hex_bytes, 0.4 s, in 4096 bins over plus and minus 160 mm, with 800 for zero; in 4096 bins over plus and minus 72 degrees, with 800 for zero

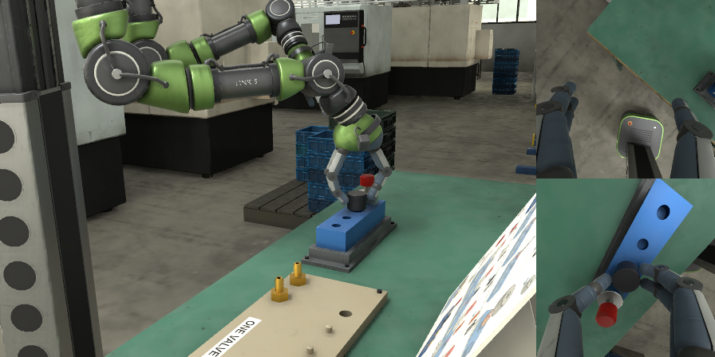R 159 302 985, 0 100 0, -100 0 -7, 38, tips 0 -28 145, 12 27 146, -12 27 147. L 122 178 1344, 37 93 7, 9 4 -100, 126, tips 0 75 145, 12 -74 147, -12 -74 147. Base. Camera 397, -1 26 97, 100 3 0

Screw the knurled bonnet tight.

8097F97EE7FE801839C498008218018007D88018007D5801800800800800800800000800800800800800800800800800800800800
